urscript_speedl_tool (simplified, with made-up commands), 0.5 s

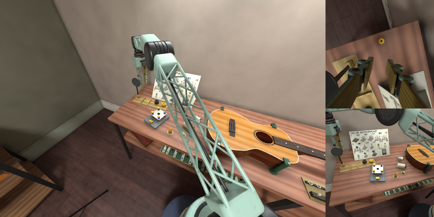R -192 522 975, 1 100 -1, 78 0 62, 34. Base. Head -5 42. Camera 653, 0 67 74, 100 0 0

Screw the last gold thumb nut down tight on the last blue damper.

speedl(in_tool([0.069, 0.002, 0.104, 0.01, -0.01, -0.42]), a=5)
rq_move(206)
set_base([0.000, 0.000, 0.000])
set_head([0.00, 0.00])
